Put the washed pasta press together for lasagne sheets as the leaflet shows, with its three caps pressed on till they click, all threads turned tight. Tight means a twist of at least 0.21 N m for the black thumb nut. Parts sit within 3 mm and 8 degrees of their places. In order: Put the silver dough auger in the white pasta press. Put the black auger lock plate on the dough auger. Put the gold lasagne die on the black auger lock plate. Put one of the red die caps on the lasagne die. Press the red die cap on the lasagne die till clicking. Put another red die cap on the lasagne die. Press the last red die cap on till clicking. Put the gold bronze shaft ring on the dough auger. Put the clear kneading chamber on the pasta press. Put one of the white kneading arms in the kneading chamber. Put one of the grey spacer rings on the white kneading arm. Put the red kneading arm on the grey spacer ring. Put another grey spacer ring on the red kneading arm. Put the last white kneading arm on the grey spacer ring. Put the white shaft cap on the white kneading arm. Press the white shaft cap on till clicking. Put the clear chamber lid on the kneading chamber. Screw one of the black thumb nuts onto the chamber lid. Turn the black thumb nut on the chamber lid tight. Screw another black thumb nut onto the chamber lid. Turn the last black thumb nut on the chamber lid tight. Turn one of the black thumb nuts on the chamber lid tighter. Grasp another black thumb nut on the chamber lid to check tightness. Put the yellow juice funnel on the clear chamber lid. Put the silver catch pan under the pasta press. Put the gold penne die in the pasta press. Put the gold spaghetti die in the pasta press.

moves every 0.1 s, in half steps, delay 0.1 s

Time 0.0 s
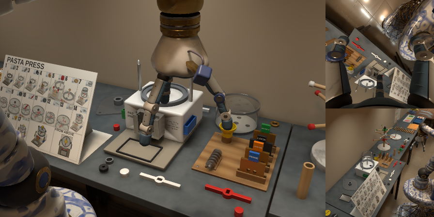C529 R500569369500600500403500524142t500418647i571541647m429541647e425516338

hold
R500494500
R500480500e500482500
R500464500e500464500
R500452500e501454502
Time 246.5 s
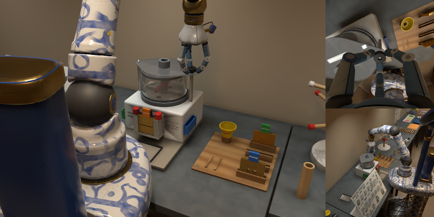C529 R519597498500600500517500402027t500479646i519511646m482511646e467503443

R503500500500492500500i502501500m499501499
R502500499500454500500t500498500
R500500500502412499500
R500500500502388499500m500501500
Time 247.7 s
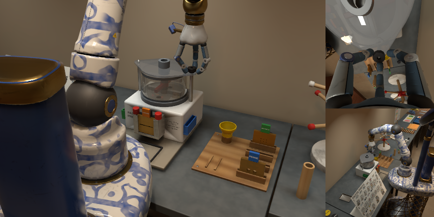C529 R519597498500600500592500539033t500476646i520515646m479513645e472503439

R502500499500392500500
R502500499500432500500m503498500
R500500500500474500500m504498500
Rm504498500
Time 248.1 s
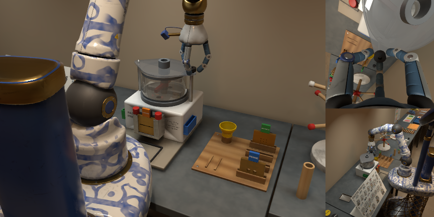C529 R519597497500600500544500590033t500474647i522514646m481511646e474502437

Rm501499500
Rt500512495i487492494m512493493
R498502501500502500500t500522489i474485485m525486483
R498500501500510500500t500527484i467481476m533481473
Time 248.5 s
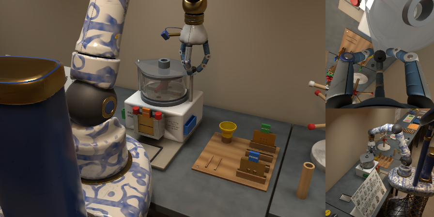C529 R519597498500600500542500591024t500480645i518511645m484509646e474503437

R499498498500520500500t500524487i470483479m532482475
R499498498500526500500i471483479
R497498500500528500500m530480476
R498498501500526500500
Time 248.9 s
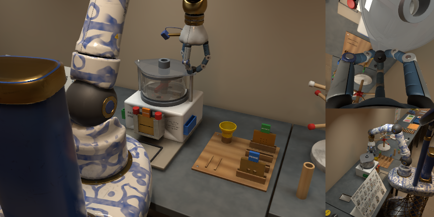C529 R519597497500600500555500584021t500481644i517510644m486510645e474503437

R498498501500524500500m529480476
R498498501500524500500
R497498500500520500500
R498498501500512500500
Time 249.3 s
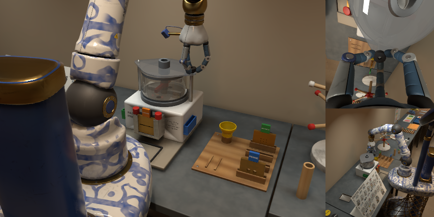C529 R519597497500600500568500573021t500481644i517510644m486510645e474503438

hold
hold
R498498501500516500500
R498498501500526500500i470484479m528479476
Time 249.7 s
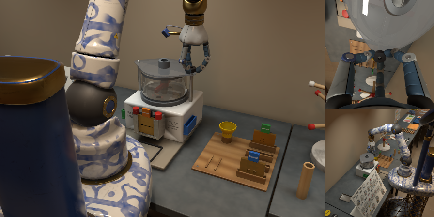C529 R519597497500600500571500571021t500480644i517510644m486510645e473503438

R498498501500520500500
hold
hold
R498498501500516500500
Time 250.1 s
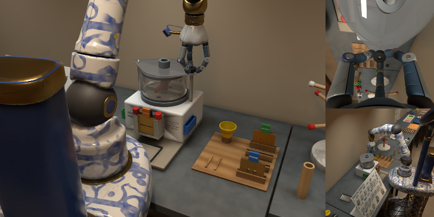C529 R519597497500600500578500562021t500480644i517509644m486510645e473503438

R498498501500526500500
R498498501500520500500
Ri469486479m528478476
hold
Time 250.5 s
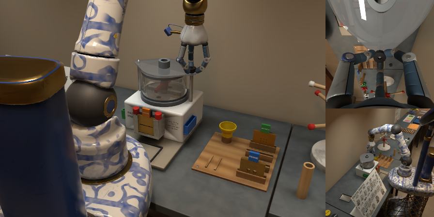C529 R519597497500600500585500552022t500480644i518509644m486510645e473503439

hold
R497498502502516499500
R497498502502528499500
R497498502500522500500
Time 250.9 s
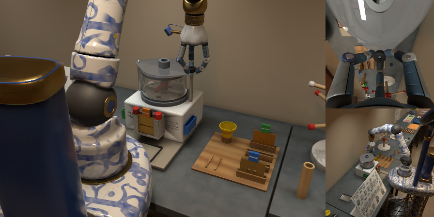C529 R519597497500600500589500547022t500480644i517509644m486509645e472503438

hold
Rm527477476
hold
hold
R498498501500512500500
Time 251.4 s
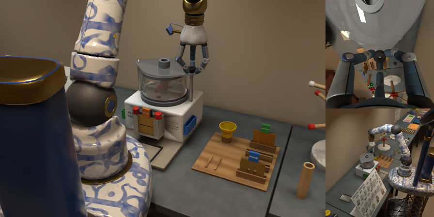C529 R519597497500600500591500541022t500480644i517509644m485509645e472503439

R498498501500522500500
R498498504500526500500i468487478
R498498504500524500500
hold
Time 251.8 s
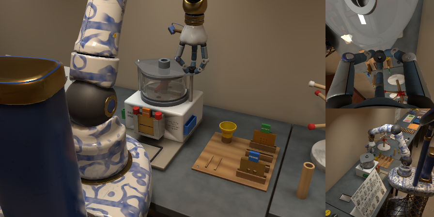C529 R519597497500600499596500529022t500480644i518509644m485508645e472503439

R498498504502506499500
hold
hold
R500498503500516500500
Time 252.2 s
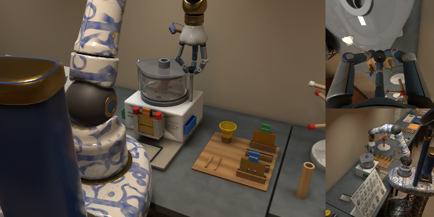C529 R519597497500600500597500525021t500481644i518509644m485508645e472503439

R500498503500528500500
R498498504500522500500
Ri467489478
Rm528481477
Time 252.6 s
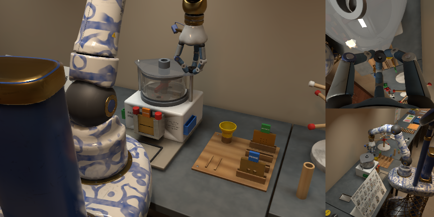C529 R519597497500600500599500513021t500481644i518509644m485506645e471503439

hold
R501498504500500500500
R501498504500492500500i467488478m529482477
R501498504502484499500
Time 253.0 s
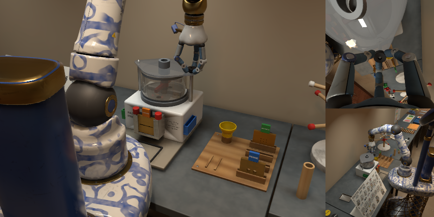C529 R519597497500600499599500514021t500481644i518510644m485506645e472503439

R501498504502480499500
R500498503500478500500t500523487m530484477
R500498503500474500500
R501498502501472502500i470485478m532486477
